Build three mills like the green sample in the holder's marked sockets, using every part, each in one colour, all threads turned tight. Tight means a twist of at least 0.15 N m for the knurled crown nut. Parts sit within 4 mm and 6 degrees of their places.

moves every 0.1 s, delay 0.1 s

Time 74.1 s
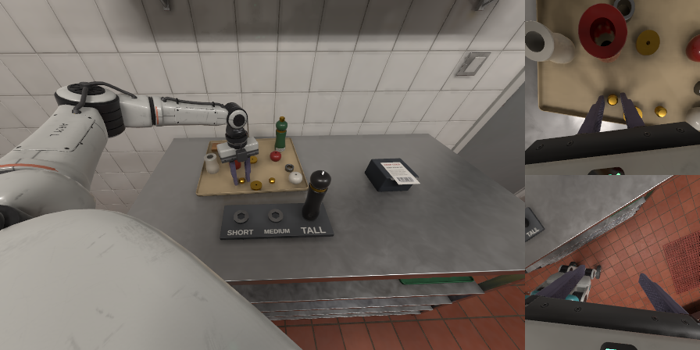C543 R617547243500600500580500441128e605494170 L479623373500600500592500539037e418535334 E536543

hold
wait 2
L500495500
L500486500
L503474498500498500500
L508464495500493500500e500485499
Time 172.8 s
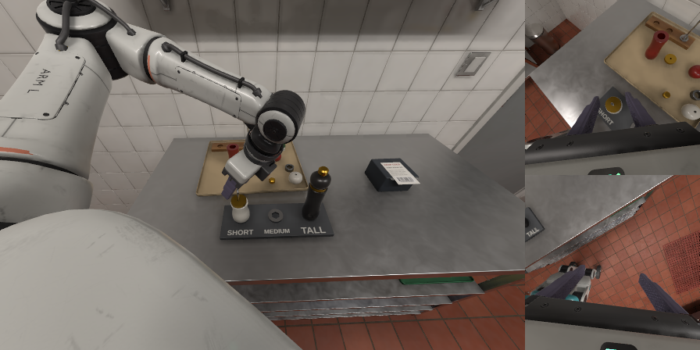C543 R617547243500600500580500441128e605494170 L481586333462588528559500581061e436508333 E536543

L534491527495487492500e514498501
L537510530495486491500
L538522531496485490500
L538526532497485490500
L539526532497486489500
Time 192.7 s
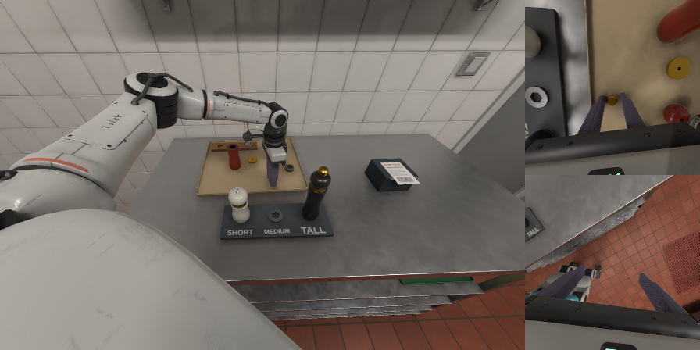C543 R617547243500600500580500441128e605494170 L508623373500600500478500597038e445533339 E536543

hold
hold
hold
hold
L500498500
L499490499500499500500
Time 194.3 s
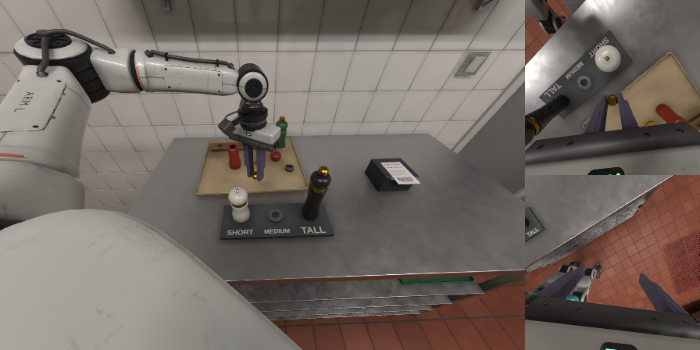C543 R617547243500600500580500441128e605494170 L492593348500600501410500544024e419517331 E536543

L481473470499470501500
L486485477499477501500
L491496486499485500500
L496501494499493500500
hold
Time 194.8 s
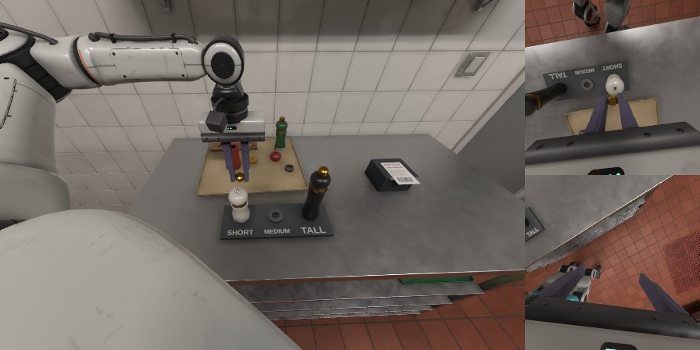C543 R617547243500600500580500441128e605494170 L484582334500600501400500496024e409516326 E536543

L500500500
hold
hold
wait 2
L499500497
L498501494
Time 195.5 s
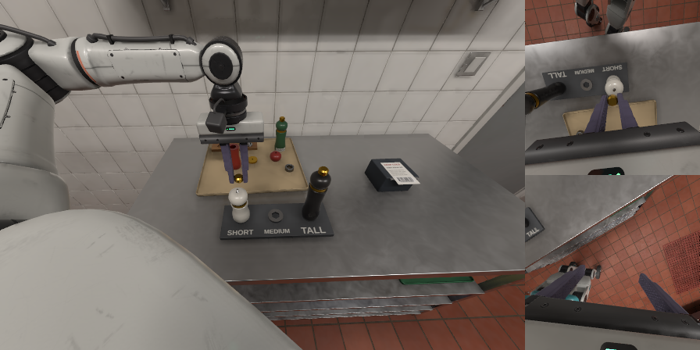C543 R617547243500600500580500441128e605494170 L483582334500600500400500495024e408516326 E536543

L497502494
L497504494
L498506495
L499506496
L499506498
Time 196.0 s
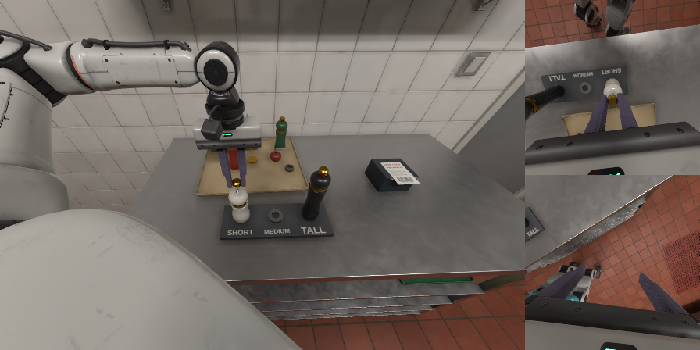C543 R617547243500600500580500441128e605494170 L482584331500600500400500495024e407518325 E536543

L499505500
L500505500
L500506500
L500507500
L500506500
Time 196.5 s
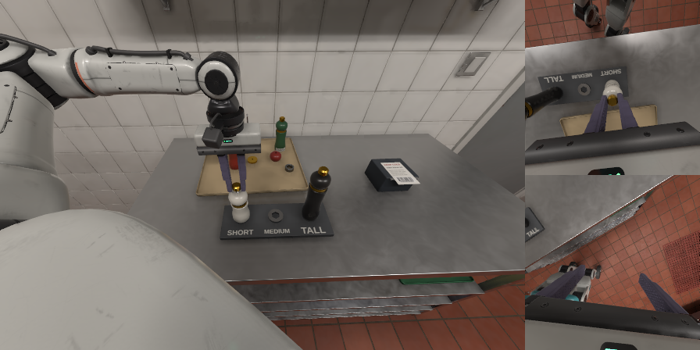C543 R617547243500600500580500441128e605494170 L482587330500600500400500495024e407519325 E536543

L500504500
hold
hold
L500502500500514500500
L499502500500529500500e500499499
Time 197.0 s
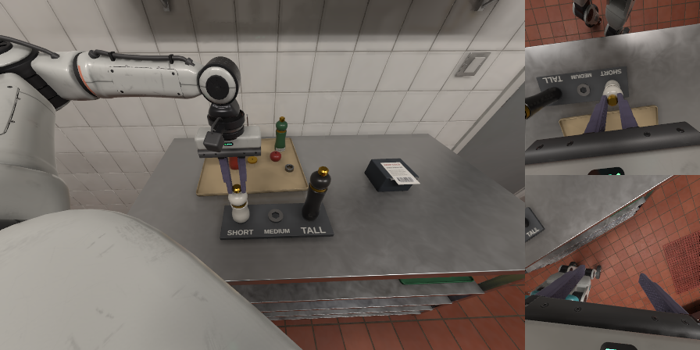C543 R617547243500600500580500441128e605494170 L482589330500600500400500498024e407519326 E536543

L499502500500541500500
L499502500500548500500
L499502501500551500500
L499502501500552500500e500501500
L500502501500552500500
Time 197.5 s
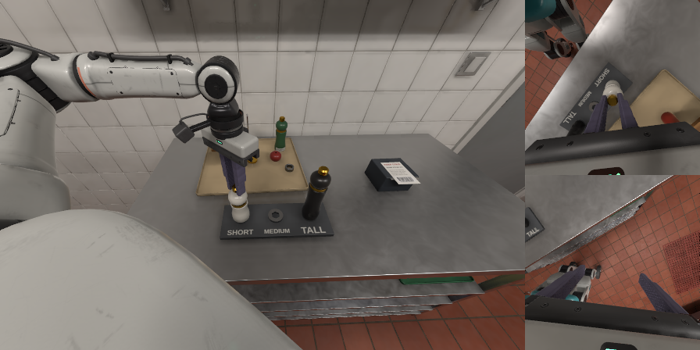C543 R617547243500600500580500441128e605494170 L481588331500600500431500572024e406520326 E536543

L500502501500552500500
L499502501500552500500
L499502501500552500500e500501500
L500502501500551500500
L500502501501551500500
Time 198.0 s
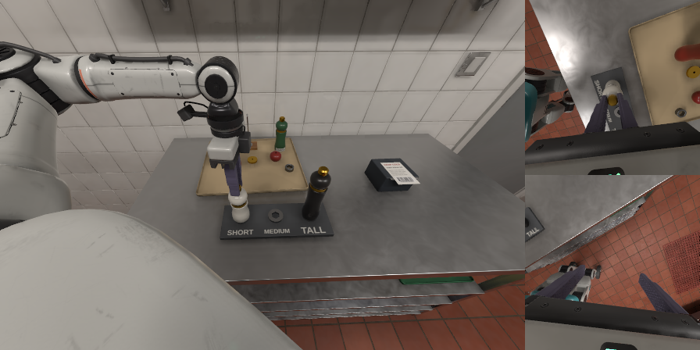C543 R617547243500600500580500441128e605494170 L481589331500600500521500598024e406521326 E536543

L500502501501552500500
L500502501500552500500e502501501
L500502501500552500500
L500502501501552500500
L500502500501552500500e501500500
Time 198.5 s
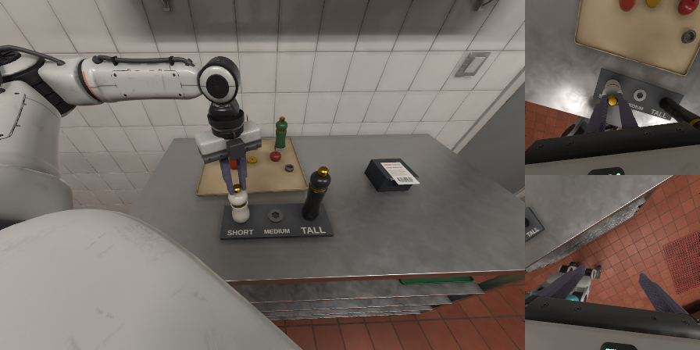C543 R617547243500600500580500441128e605494170 L482589331500600499592500538024e406522326 E536543

L501502500500552500500
L501502500500552500500
L500502500500552500500
L500502500500552500500e500500500
L500502500500550500500
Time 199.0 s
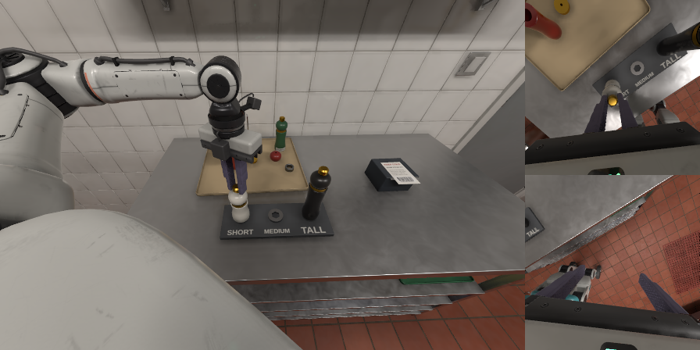C543 R617547243500600500580500441128e605494170 L482589331500600500583500445024e407523327 E536543

L500502500500544500500
L500502500500536500500
L500502500500525500500
L500502500500515500500
L500502500500507500500
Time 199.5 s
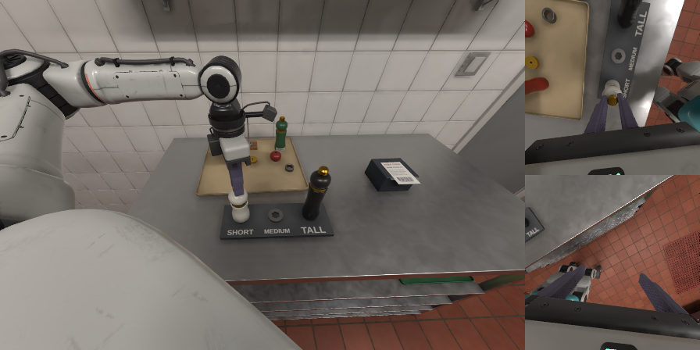C543 R617547243500600500580500441128e605494170 L482589331500600500532500405024e407524327 E536543

hold
hold
L500502500500500500510
hold
hold
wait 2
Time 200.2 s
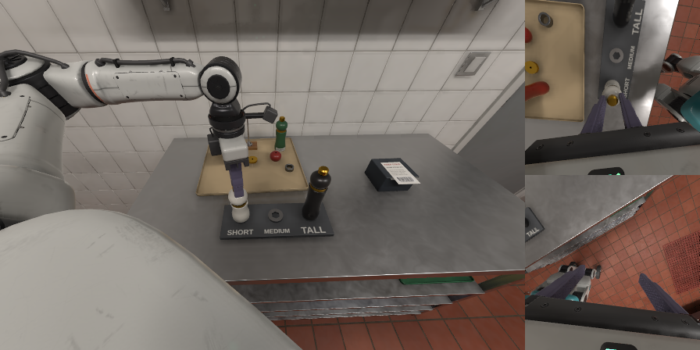C543 R617547243500600500580500441128e605494170 L482589331500600500529500404034e407524327 E536543

hold
L500499500500493500500
L500499501500479500500e500495499
L500500501500466500500
L500500500500457500500
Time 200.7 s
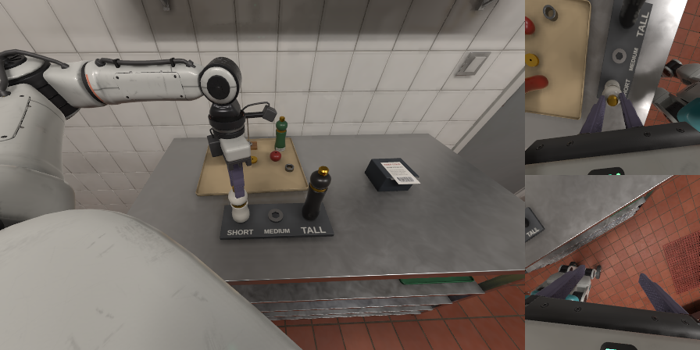C543 R617547243500600500580500441128e605494170 L482589331500600500543500410034e407523327 E536543

L500500499500452500500
L500500500500450500500
L500500500500449500500e500496499
L500500500500449500500
L500500500500450500500
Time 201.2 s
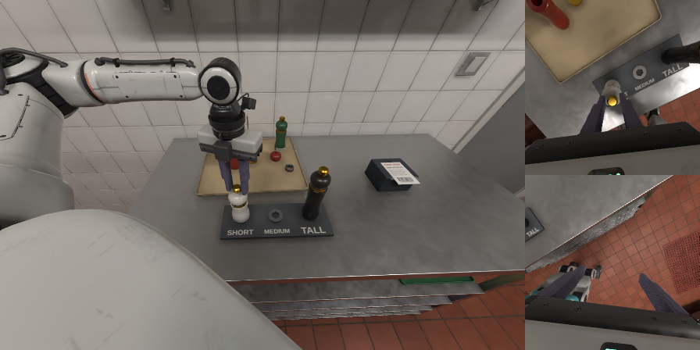C543 R617547243500600500580500441128e605494170 L482589331500600500597500477034e407523326 E536543

L500500500500450500500
L500500500500449500500e500495499
L500500499500449500500
L500500499500450500500
L499500500500450500500
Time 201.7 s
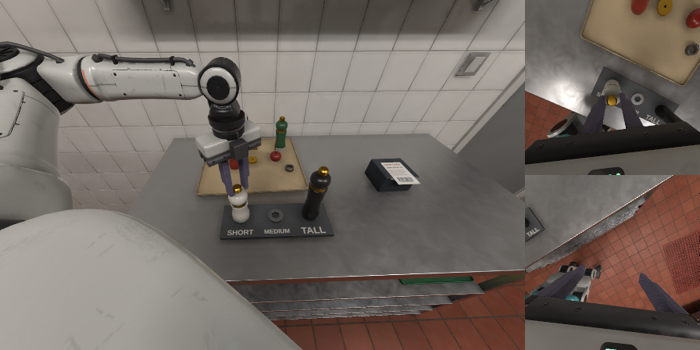C543 R617547243500600500580500441128e605494170 L482589331500600500574500567034e407521326 E536543

L499500501499449500500
L500500500499449500500e500495499
L500500500500450500500
L500499500500450500500
L500500500500450500500
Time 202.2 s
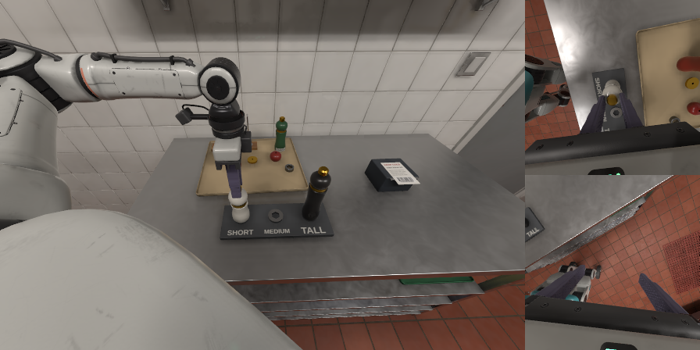C543 R617547243500600500580500441128e605494170 L482589331500600500488500599034e407520326 E536543

L500500500500450500500e502498500
L500500500500449500500
L500499500500449500500e500496499
L500500500500450500500
L500500500500450500500
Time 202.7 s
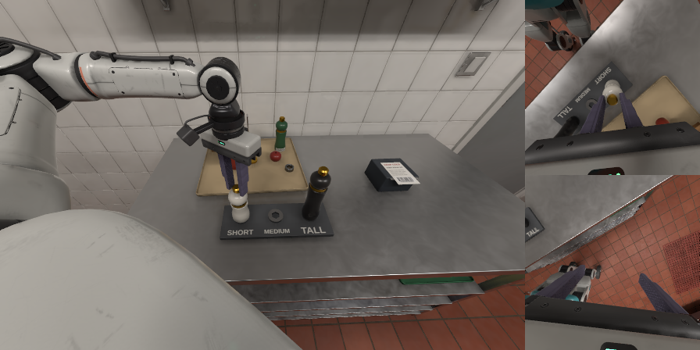C543 R617547243500600500580500441128e605494170 L482589331500600500412500547034e407519326 E536543

L500500500499449500500e499497499
L500500500500449500500
L500500500500450500500
L500500499500450499500
L499500500500453499500e500497498
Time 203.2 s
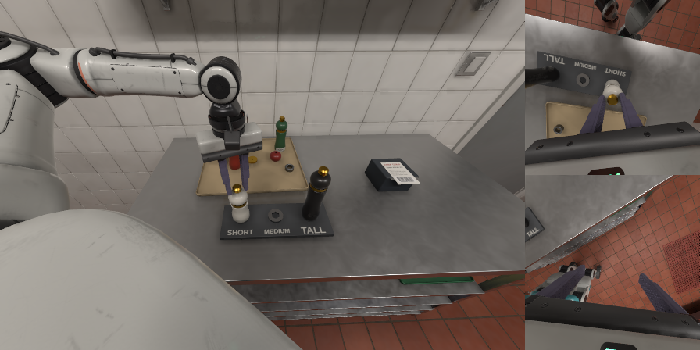C543 R617547243500600500580500441128e605494170 L482589331500600500411500455034e407518325 E536543

L500500500500458500500
L500499500500470500500
L500500500500486500500
hold
hold
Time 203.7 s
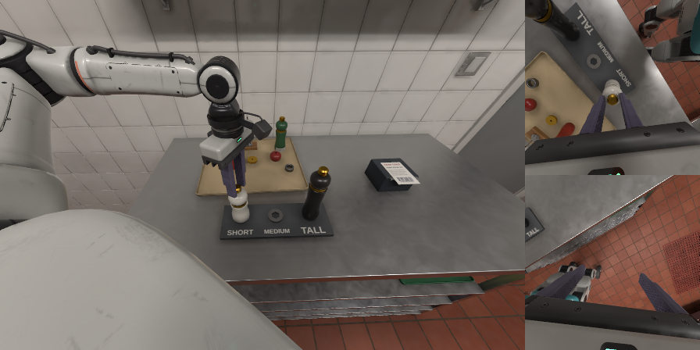C543 R617547243500600500580500441128e605494170 L482589331500600500456500410034e407517325 E536543

hold
L500500500500501500486
hold
hold
hold
hold
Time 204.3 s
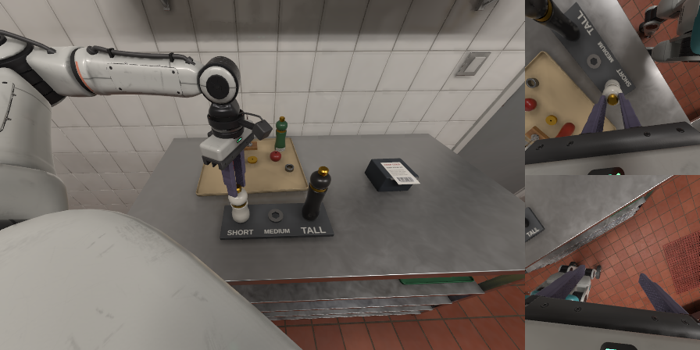C543 R617547243500600500580500441128e605494170 L482589331500600500455500411024e407517325 E536543

hold
L500500500500508500494
L500500500500522500500
L500500500500536500500
L500500500500546500500e500500500
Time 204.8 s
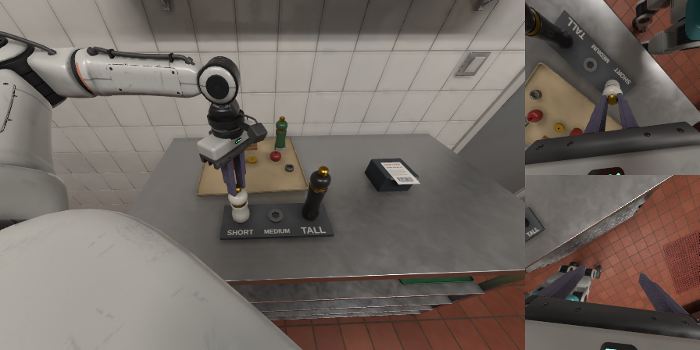C543 R617547243500600500580500441128e605494170 L482589331500600500436500423024e407518325 E536543

L500500500500552500500
L500500500500554500500
L500500500500554501500e501500501
L500500500500554501500
L499500500500554501500
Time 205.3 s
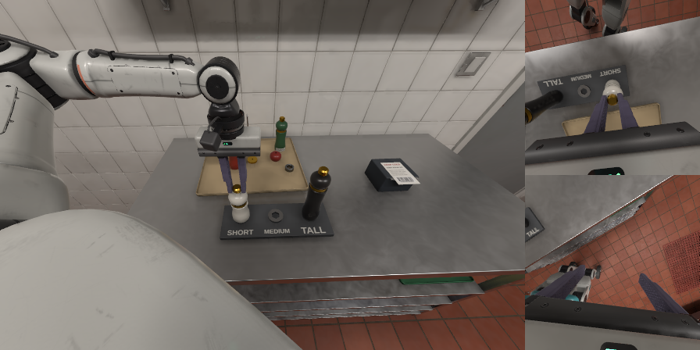C543 R617547243500600500580500441128e605494170 L482589331500600500401500511024e407519325 E536543

L499500500500553500500
L499500500500553500500e500500500
L500500500501554500500
L500500500501554501500
L500500500501554501500
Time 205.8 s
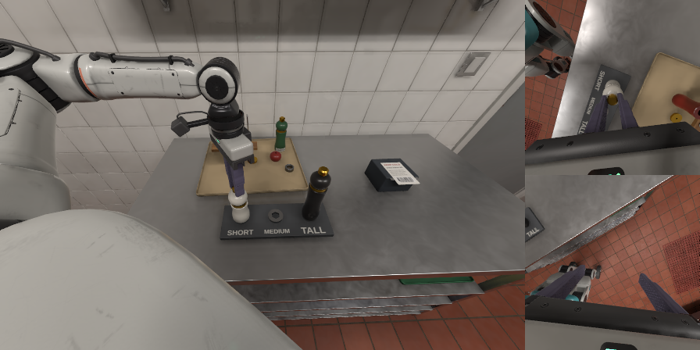C543 R617547243500600500580500441128e605494170 L482589331500600500457500590024e406520326 E536543

L500500501500554500500e500500500
L500500501500554500500
L500500500501554500500
L500500500501554500500
L500500500500554500500e499500500
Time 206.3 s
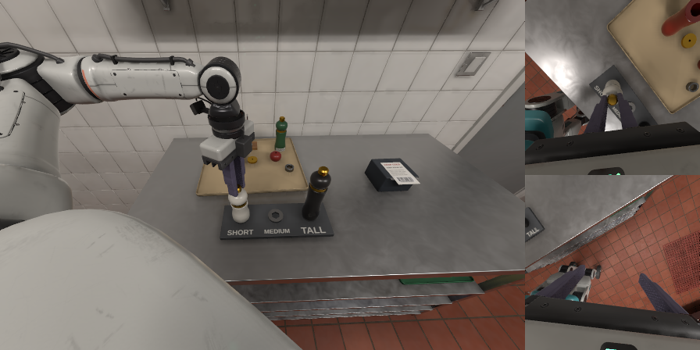C543 R617547243500600500580500441128e605494170 L482589331500600500555500583024e407521326 E536543

L500500500500554500500
L500500500500554500500
L500500500500554500500
L500500500500553500500e499501500
L500500500500553500500
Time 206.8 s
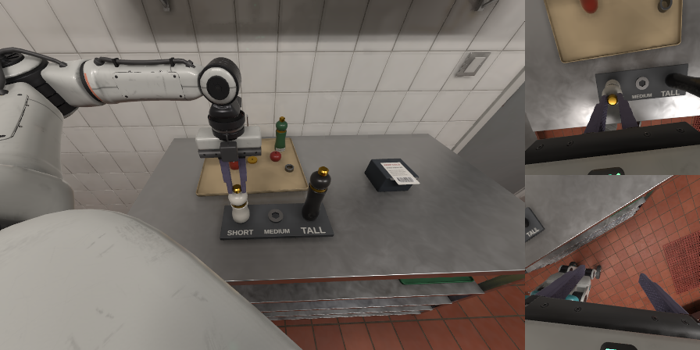C543 R617548243500600500580500441128e605494170 L482589331500600500600500496024e407523327 E536543

L500500500500554500500
L499500500500554500500e499500499
L499501500500550500500
L500501500500542500500
L500501500500531500500
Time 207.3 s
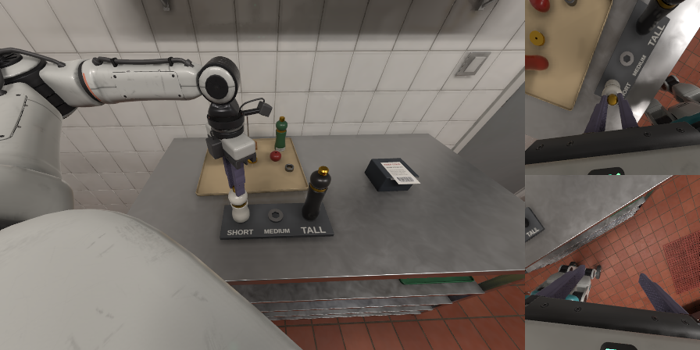C543 R617547243500600500580500441128e605494170 L482589331500600500553500415024e406523326 E536543

L500500500500520500500
L500500500500511500500
hold
hold
L500500500500500500510
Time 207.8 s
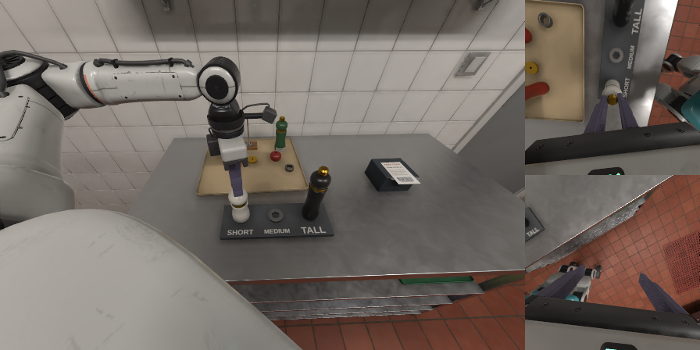C543 R617547243500600500580500441128e605494170 L482589331500600500528500404024e407524327 E536543

hold
hold
hold
L500500500500497500500
L500500500500486500500
L500500500500472500500e500495499
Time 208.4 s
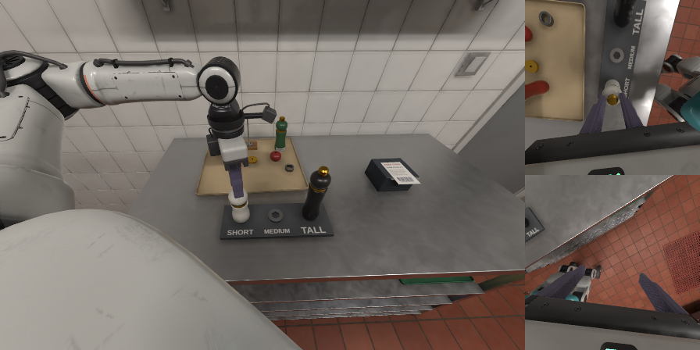C543 R617547243500600500580500441128e605494170 L482589331500600500533500406034e407524327 E536543

L500500500500460500500
L500500500500453500500
L500501500500451500500
L500500500500450500500
L500500500500449500500e499495499
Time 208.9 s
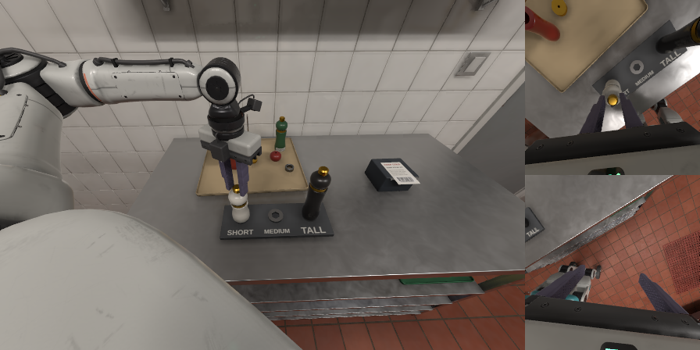C543 R617547243500600500580500441128e605494170 L482589331500600500591500459034e407523326 E536543

L500500500500449500500
L500500500500450500500
L500500500499450500500
L500500500500450500500
L500500500500450500500e500496499
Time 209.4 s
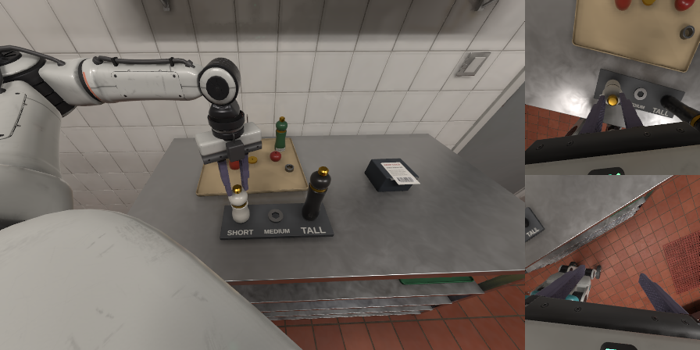C543 R617547243500600500580500441128e605494170 L482589331500600500586500551034e407522326 E536543

L500500500500449500500
L500499500500449500500
L500500500500450500500
L500500500500450500500e500496499
L500500500500450500500
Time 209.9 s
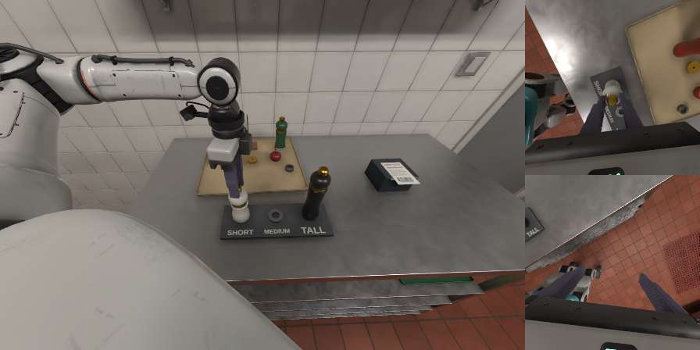C543 R617547243500600500580500441128e605494170 L482589331500600500507500600034e407522326 E536543

L500500500500449500500
L500500500499449500500
L500500500499450500500e500496499
L500500500500450500500
L500500500500450500500
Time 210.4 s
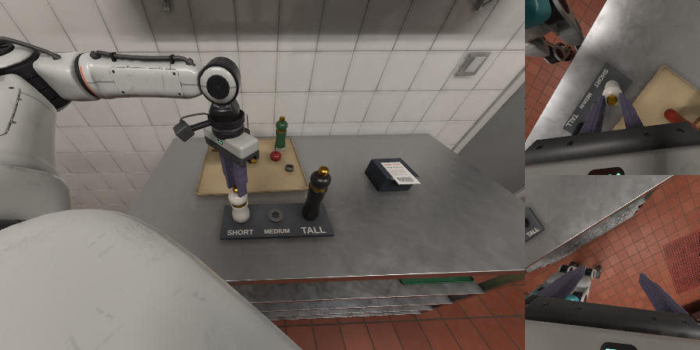C543 R617547243500600500580500441128e605493170 L482589331500600500422500563034e407520326 E536543

L500500500500449500500
L500500500500449500500e500496499
L500500500500450500500
L500500500500450500500
L500500500500449500500
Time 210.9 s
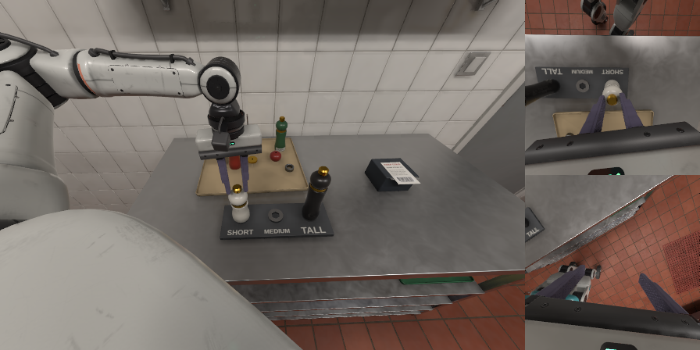C543 R617547243500600500580500441128e605494170 L482589331500600500404500473034e407518325 E536543

L500500500500450500500e500496499
L500500500500456500500
L500499500500463500500
L500500500500478500500
hold
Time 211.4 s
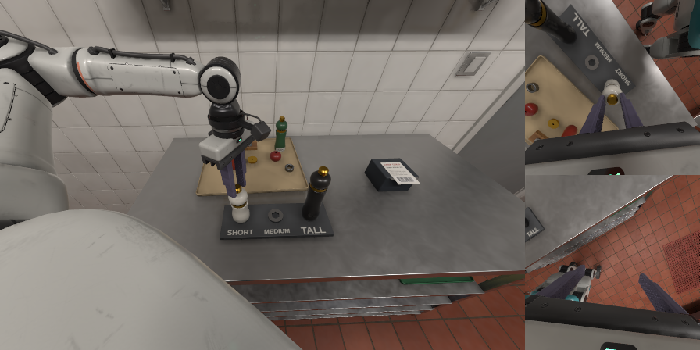C543 R617547243500600500580500441128e605494170 L482589331500600500455500411034e407518325 E536543

hold
hold
L500500500500500500486
hold
hold
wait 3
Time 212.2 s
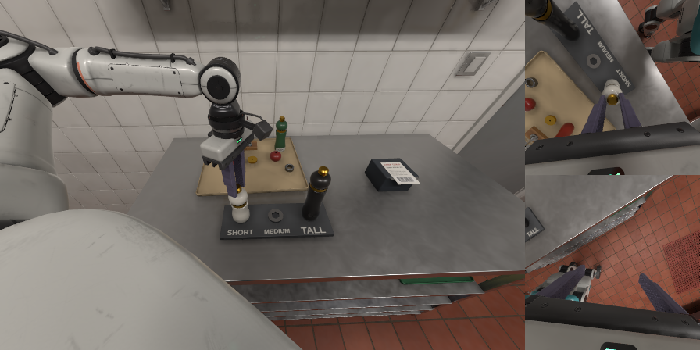C543 R617547243500600500580500441128e605494170 L482589331500600500456500410024e407518325 E536543

hold
L500500500500500500494
L500500500500508500500
L500500500500522500500
L500500500500536500500e500500500
L500500500500547500500
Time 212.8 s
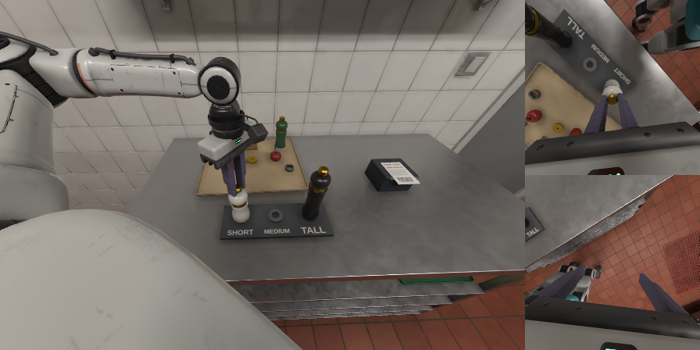C543 R617547243500600500580500441128e605494170 L482589331500600500436500423024e407518325 E536543

L500500500500552500500
L500500500500554500500e499501500
L500500500500554500500
L500500499500554500500
L500500499500554500500
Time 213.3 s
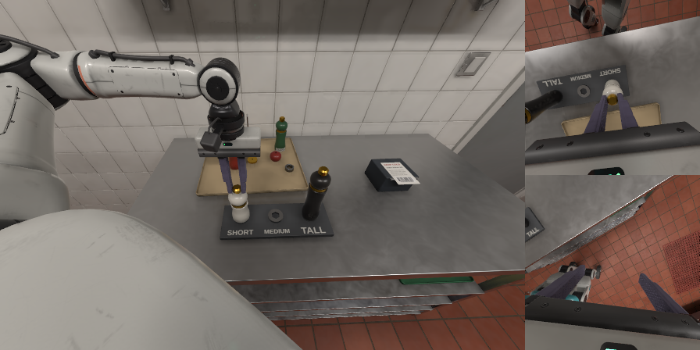C543 R617547243500600500580500441128e605494170 L482589331500600500401500511024e407519325 E536543

L500500500500554500500e500500500
L500500500500553501500
L500500500500553501500
L499500500500554500500
L499500500500554500500e500502500
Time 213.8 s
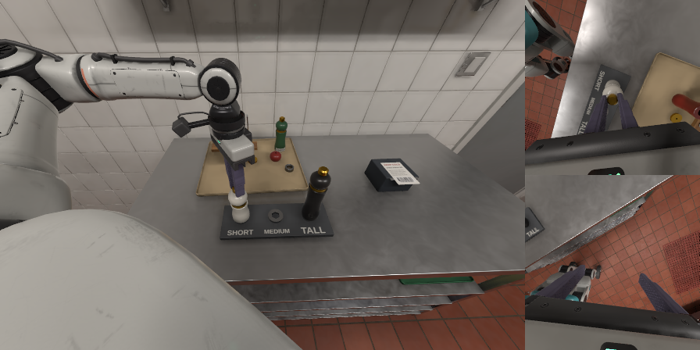C543 R617548243500600500580500441128e605494170 L482589331500600500457500590024e407520326 E536543

L500500500500554500500
L500500500500554500500e501499500
L500500500500554500500
L500500500501554500500
L500500500500554500500
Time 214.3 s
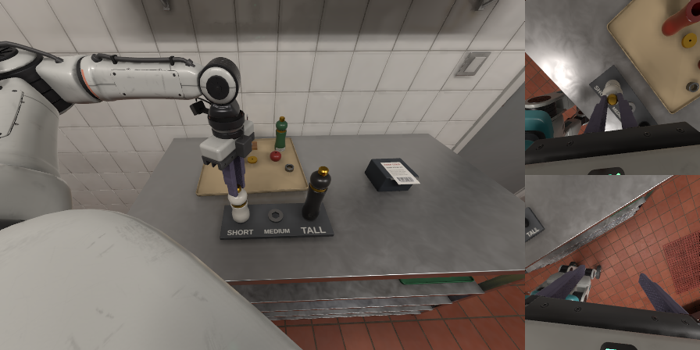C543 R617547243500600500580500441128e605494170 L482589331500600500555500583024e407521326 E536543

L500500500500554500500e500501500
L500500500500554500500
L500500500500554500500
L499500500500553500500e499501500
L499500500500553500500
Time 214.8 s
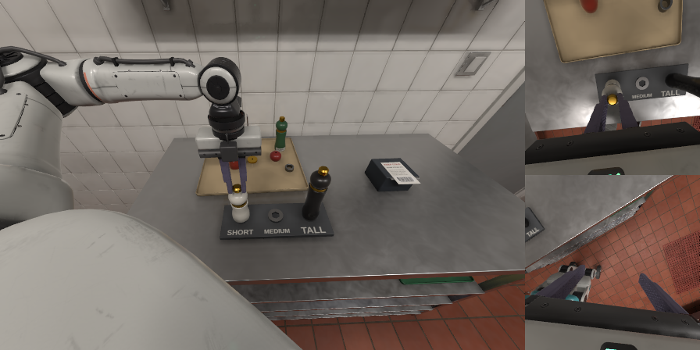C543 R617547243500600500580500441128e605494170 L482589331500600500600500496024e407523326 E536543

L500500500500554500500
L500500500500554500500e501500500
L500500500500550500500
L500500500500542500500
L500500500500531500500
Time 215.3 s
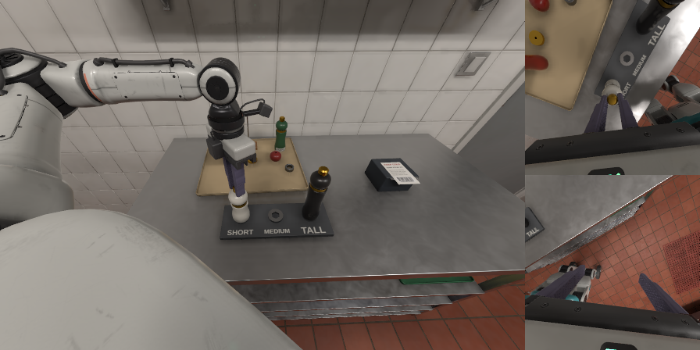C543 R617547243500600500580500441128e605494170 L482589331500600500553500415024e407523326 E536543

L500500500500520500500
L500500500500511500500
hold
hold
L500500500500500500510
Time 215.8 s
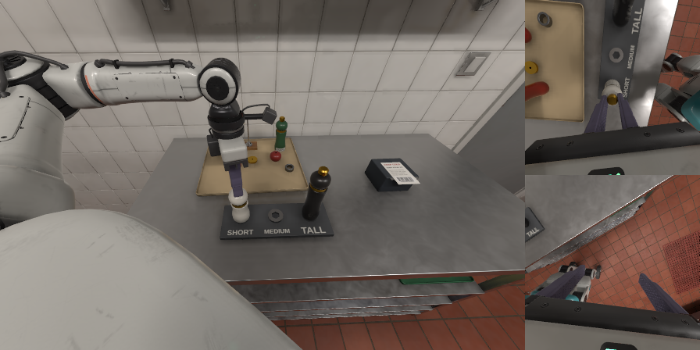C543 R617547243500600500580500441128e605494170 L482589331500600500528500404024e407524327 E536543

hold
hold
hold
L500500500500497500500
L500500500500486500500
L500500500500472500500e499496499
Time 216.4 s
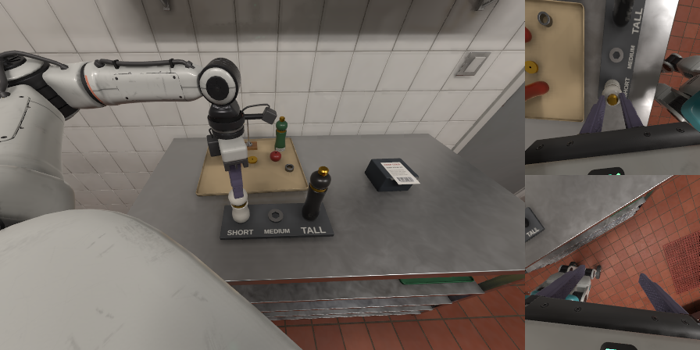C543 R617547243500600500580500441128e605494170 L482589331500600500530500405034e407524327 E536543

L500500500500460500500
L500500500500453500500
L500500500500451500500
L500500500500450500500e500496499
L500500500500449500500
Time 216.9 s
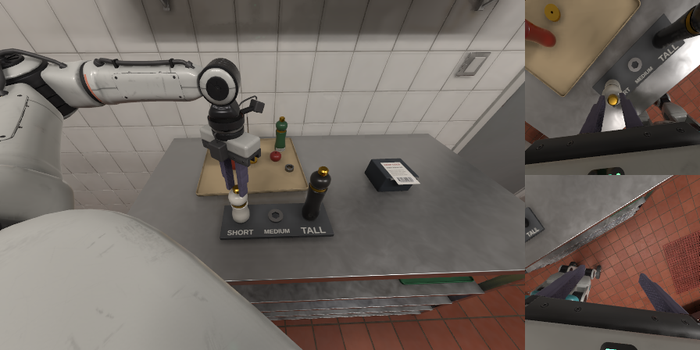C543 R617547243500600500580500441128e605494170 L482589331500600500587500450034e407523326 E536543

L500500500500450500500
L500500500500450500500
L500500500500449500500
L500500500500449500500e500495499
L500500500500450500500
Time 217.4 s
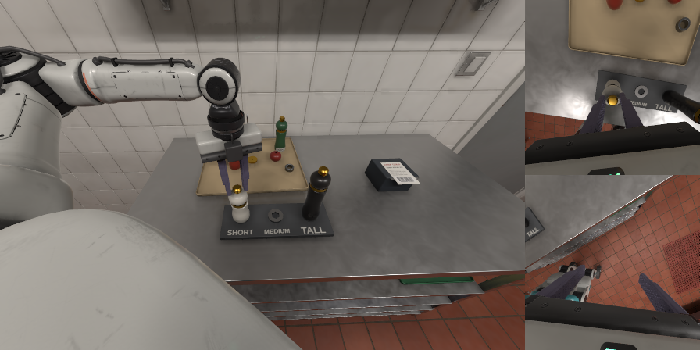C543 R617547243500600500580500441128e605494170 L482589331500600500590500543034e407523326 E536543

L500500500500450500500
L500500500499450500500
L500500500499450500500
L500500500500449500500e500496499
L500500500500449500500
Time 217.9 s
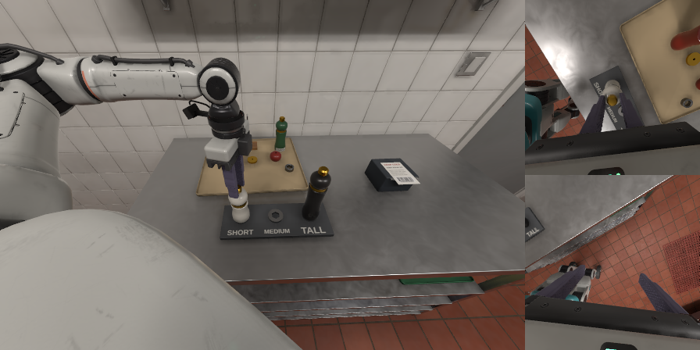C543 R617547243500600500580500441128e605494170 L482589331500600500517500599034e407522326 E536543

L500500500500450500500
L500500500500450500500e501498500
L500500500500449500500
L500500500500449500500
L500500500499450500500e500496499
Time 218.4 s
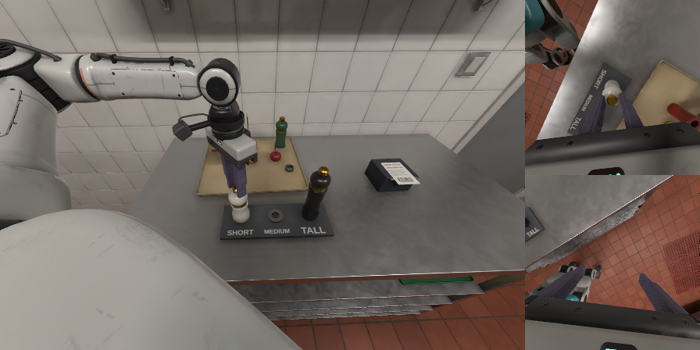C543 R617547243500600500580500441128e605494170 L482589331500600500429500570034e407520326 E536543

L500500500499450500500
L500500500500450500500
L500500500500450500500
L500500500500449500500e500496499
L500500500500449500500
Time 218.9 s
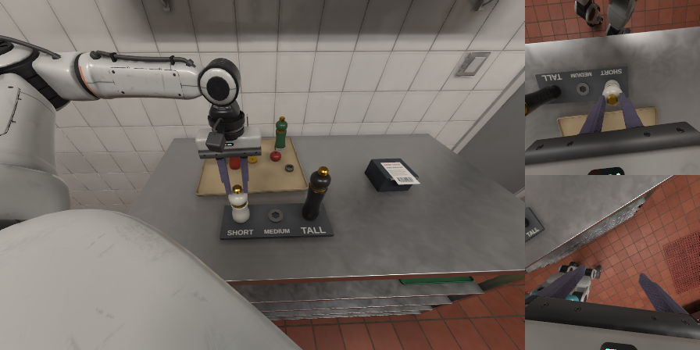C543 R617547243500600500580500441128e605494170 L482589331500600500402500482034e407519326 E536543

L500500500500451500500
L500500500500455500500
L500500500500463500500e500497499
L500500500500479500500
L500499500500493500500
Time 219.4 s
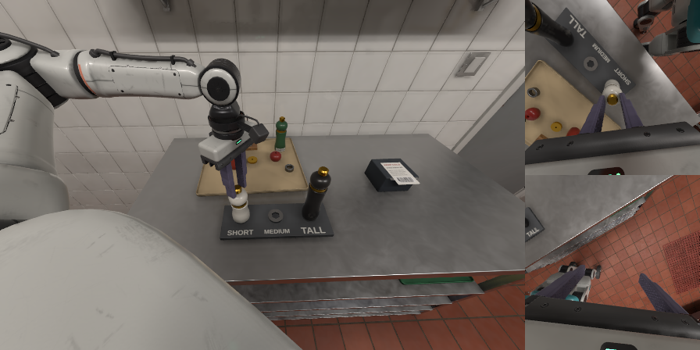C543 R617547243500600500580500441128e605494170 L482589331500600500450500414034e407518325 E536543

hold
L500500500
L500500500500500500486
hold
hold
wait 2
